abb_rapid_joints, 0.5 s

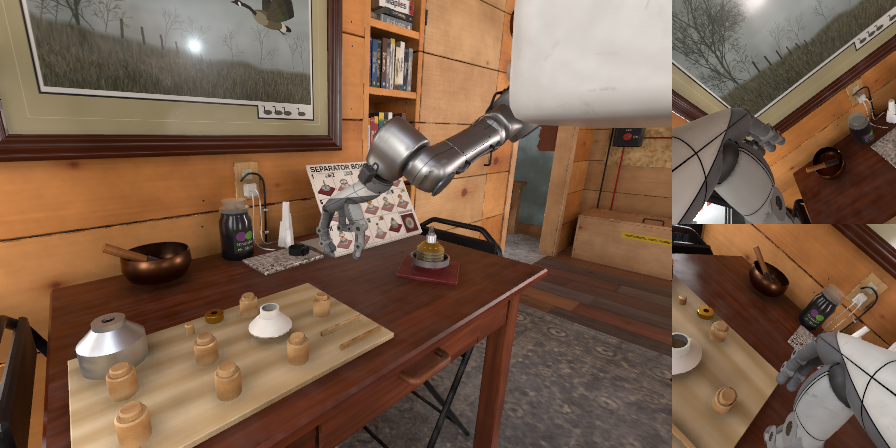R joints 53 47 -92 125 13 -73 94, 515 -87 132, -1 1 -100, 98 21 -1, 50, tips 13 18 134, 26 84 136, 7 84 135, -11 43 72. L joints 81 57 -39 113 70 -105 65, 647 192 603, 0 0 -100, -100 0 0, 104, tips 9 10 133, 25 -112 135, 7 -113 135, -11 -113 131. Torso joints 816. Camera 25 315 351, 76 -60 -25, -62 -79 0
T_ROB_R: MoveAbsJ [52.8,47.5,-91.5,125.3,12.6,-73.1,94.0], vmax, fine, tool0;
T_ROB_R: g_MoveTo 50.0;
T_ROB_R: Set_thumb [13.1,17.6,134.2];
T_ROB_R: Set_index [25.7,83.7,135.6];
T_ROB_R: Set_middle [7.1,83.9,135.2];
T_ROB_R: Set_ring [-10.7,43.5,71.9];
T_ROB_L: MoveAbsJ [81.4,56.5,-39.1,113.0,70.4,-105.4,64.5], vmax, fine, tool0;
T_ROB_L: g_MoveTo 103.7;
T_ROB_L: Set_thumb [8.8,9.9,133.1];
T_ROB_L: Set_index [24.9,-112.5,134.8];
T_ROB_L: Set_middle [6.5,-112.6,135.3];
T_ROB_L: Set_ring [-11.4,-113.1,131.3];
Set_torso [815.9];

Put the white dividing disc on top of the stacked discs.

T_ROB_R: MoveAbsJ [56.5,29.1,-93.2,114.6,14.3,-76.4,93.0], vmax, fine, tool0;
T_ROB_R: g_MoveTo 49.8;
T_ROB_R: Set_thumb [12.9,17.2,134.1];
T_ROB_R: Set_index [25.7,83.8,135.6];
T_ROB_R: Set_middle [6.6,84.0,135.2];
T_ROB_R: Set_ring [-10.7,43.5,72.2];
T_ROB_L: MoveAbsJ [81.2,56.6,-39.0,113.2,70.4,-105.3,64.6], vmax, fine, tool0;
Set_torso [817.7];
